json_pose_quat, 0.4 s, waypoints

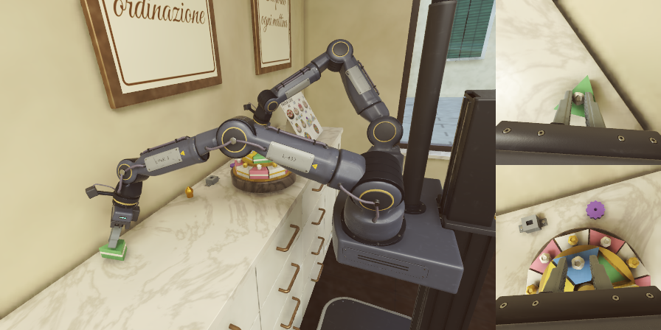R 578 -143 151, 47 -8 -88, -18 -98 0, 34. L 716 472 54, 29 37 -88, 79 -62 0, 18. Base. Camera 43 817 516, 46 -80 -38, -88 -47 -8
{"right": {"position": [0.578, -0.143, 0.151], "rotation": [0.021, 0.965, -0.088, 0.245], "gripper": 0.034}, "left": {"position": [0.716, 0.472, 0.054], "rotation": [0.107, -0.872, -0.424, -0.217], "gripper": 0.018}, "base": [0.000, 0.000, 0.000]}

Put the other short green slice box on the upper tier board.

{"right": {"position": [0.571, -0.150, 0.170], "rotation": [0.018, 0.965, -0.089, 0.247]}, "left": {"position": [0.713, 0.456, 0.070], "rotation": [0.099, -0.887, -0.394, -0.220], "gripper": 0.014}}
